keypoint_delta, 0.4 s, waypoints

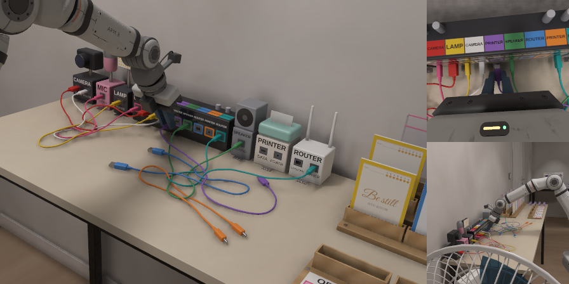R -81 459 1120, 27 88 39, 83 0 -56, 15. Camera 508, 3 41 91, 100 -8 0

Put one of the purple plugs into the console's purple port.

R505500509512501492488501508
